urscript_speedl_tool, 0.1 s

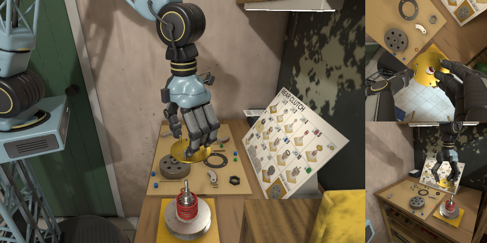R 1 306 500, 2 100 1, 64 0 -77, 48, tips 0 -42 175, 30 44 178, 0 30 176, -30 43 178. Camera 570, -2 46 89, 100 4 0

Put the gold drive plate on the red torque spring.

speedl(in_tool([-0.123, 0.108, 0.063, 0.00, 0.04, 0.39]), a=5)
rq_move(198)
set_thumb([0.000, 0.000, 0.000])
set_index([0.000, 0.000, 0.000])
set_middle([0.000, 0.000, 0.000])
set_ring([0.000, 0.000, 0.000])
